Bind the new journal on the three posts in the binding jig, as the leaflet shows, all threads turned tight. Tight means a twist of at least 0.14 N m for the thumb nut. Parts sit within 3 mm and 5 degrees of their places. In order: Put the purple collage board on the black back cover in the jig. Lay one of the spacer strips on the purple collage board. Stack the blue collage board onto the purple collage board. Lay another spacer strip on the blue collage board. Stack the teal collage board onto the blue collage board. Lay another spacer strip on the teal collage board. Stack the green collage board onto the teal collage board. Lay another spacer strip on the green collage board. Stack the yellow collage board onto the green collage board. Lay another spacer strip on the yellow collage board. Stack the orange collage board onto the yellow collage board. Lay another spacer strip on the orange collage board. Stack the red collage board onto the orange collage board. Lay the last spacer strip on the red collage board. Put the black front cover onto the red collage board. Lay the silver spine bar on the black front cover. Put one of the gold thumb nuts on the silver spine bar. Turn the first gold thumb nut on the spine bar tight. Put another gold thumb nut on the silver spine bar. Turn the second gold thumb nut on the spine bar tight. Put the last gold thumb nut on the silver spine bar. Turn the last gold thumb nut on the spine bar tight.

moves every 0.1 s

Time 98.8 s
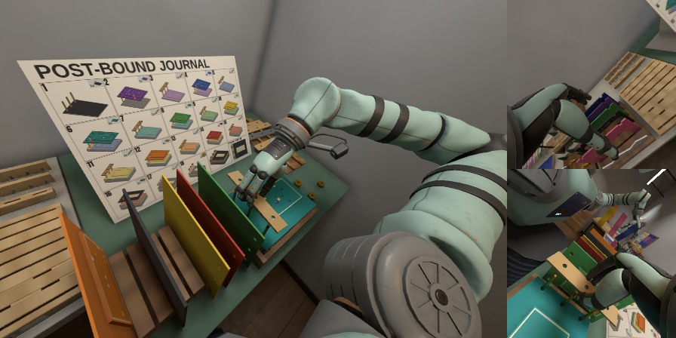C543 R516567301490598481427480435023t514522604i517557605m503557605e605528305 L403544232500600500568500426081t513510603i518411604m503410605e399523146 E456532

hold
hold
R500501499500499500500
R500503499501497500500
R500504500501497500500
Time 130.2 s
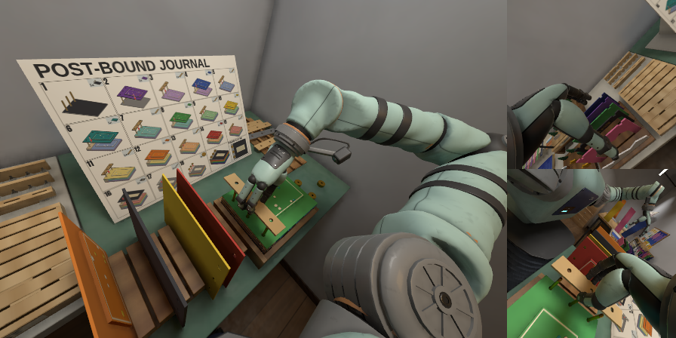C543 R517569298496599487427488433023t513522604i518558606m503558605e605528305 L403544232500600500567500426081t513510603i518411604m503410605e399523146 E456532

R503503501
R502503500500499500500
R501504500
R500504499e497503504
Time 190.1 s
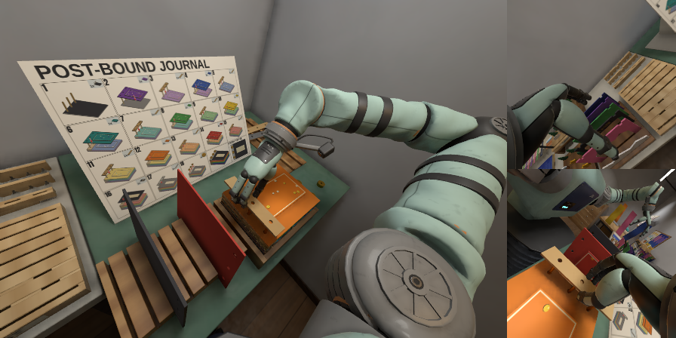C543 R514572303495599485430486430023t514523604i518558605m503558605e600524309 L403544232500600500568500426081t513510603i518411604m503410605e399523146 E456532

R500502499
R500502499
R501502499
R501502499
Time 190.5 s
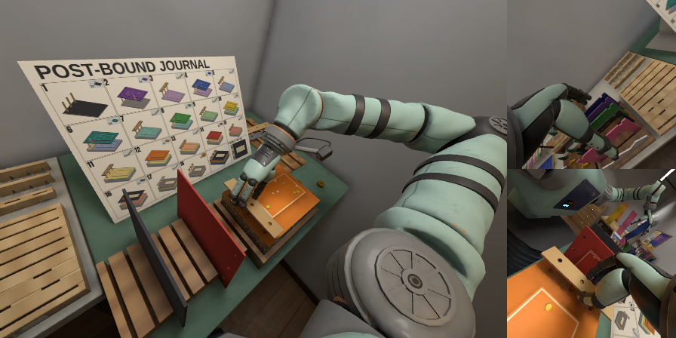C543 R514573303495599485430486430023t514523604i518558605m503558605e600524310 L403544232500600500568500426081t513510603i518411604m503410605e399523146 E456532

R501502499
R500502499
R500502500
R501502500
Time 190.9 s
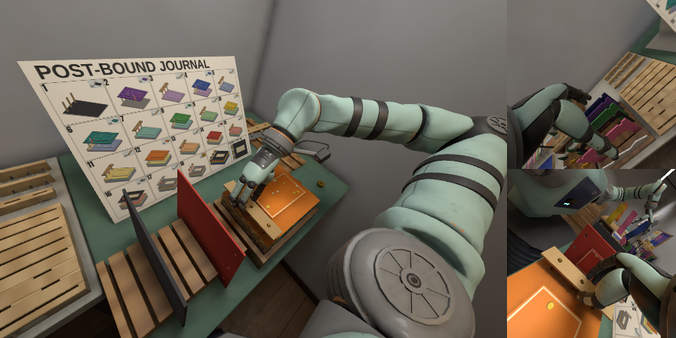C543 R514575303496599485430486430023t514523604i518558605m503558605e600524310 L403544232500600500568500426081t513510603i518411604m503410605e399523146 E456532

R501502499
R501502499
R501502499
R500502499
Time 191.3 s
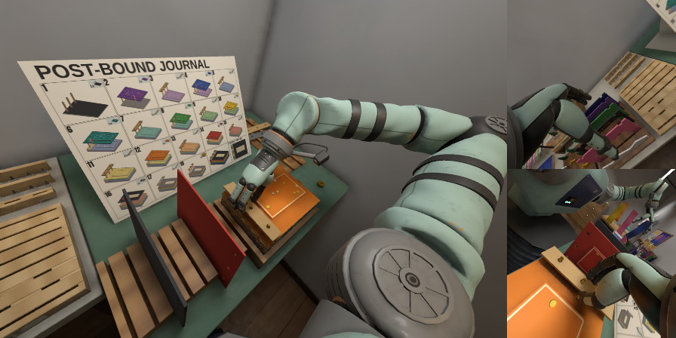C543 R514576303495599485430486430023t514523604i518558605m503558605e600524310 L403544232500600500568500426081t513510603i518411604m503410605e399523146 E456532

R500503499
R501504499
R501502499
hold
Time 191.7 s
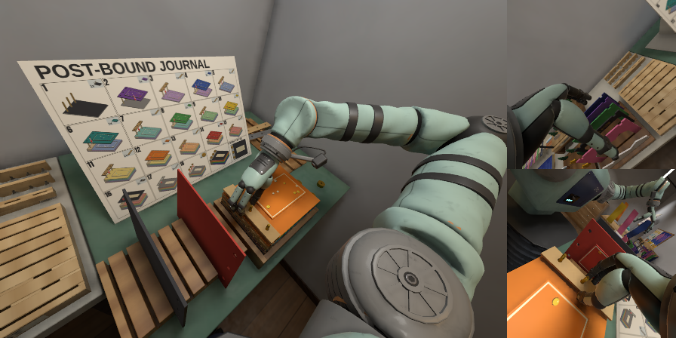C543 R514578303495599485430486430023t514523604i518558605m503558605e599524310 L403544232500600500568500426081t513510603i518411604m503410605e399523146 E456532

R500499499
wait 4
R501499500
hold
hold
R500499499t502515495i500491497m500494498
Rt501506498i500496499m500498499
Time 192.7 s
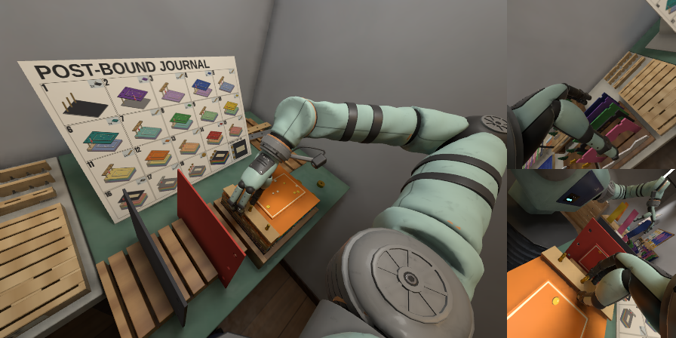C543 R514579303496599485430486430023t514523604i518558605m503558605e599525310 L403544232500600500568500426081t513510603i518411604m503410605e399523146 E456532

Rt500499500i500501500m500501500
hold
Rt500498500i500502500m500502500
Rt500498500i500502500m500502500
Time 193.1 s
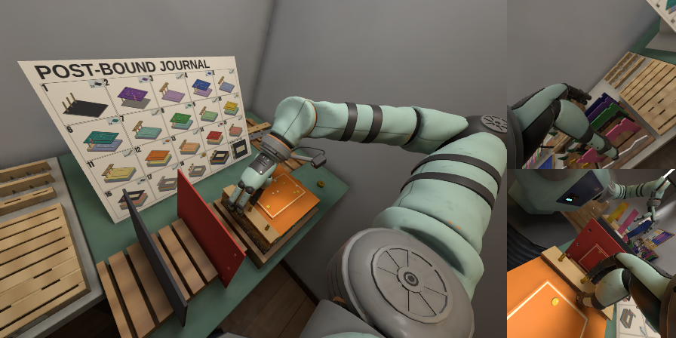C543 R514579303496599485430486430026t514521604i518560605m503560605e599525311 L403544232500600500568500426081t513510603i518411604m503410605e399523146 E456532

Rt500497500i500502500m500502500
hold
Ri500499500
R501497499t499497500
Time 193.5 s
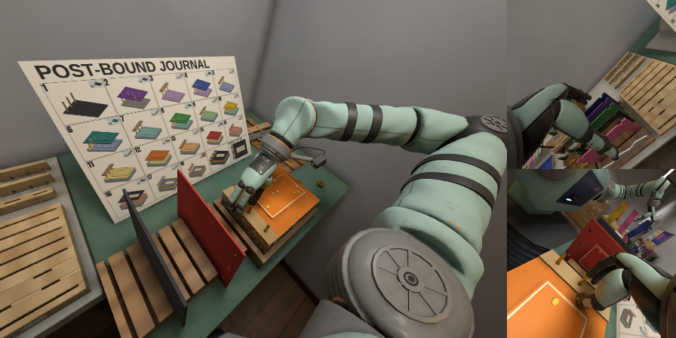C543 R514579303496599485430486430029t514520604i518562605m503562605e599525311 L403544232500600500568500426081t513510603i518411604m503410605e399523146 E456532

R501494500m500499500
R501484500t499498500
R500475499
R500479499
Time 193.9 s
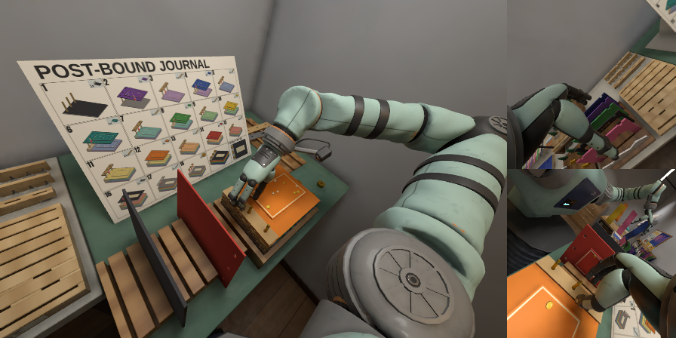C543 R514572303495599485430486430031t513518604i518561605m503561605e600524309 L403544232500600500568500426081t513510603i518411604m503410605e399523146 E456532

R501491499
R501498499499500500500
Rm501500500
hold
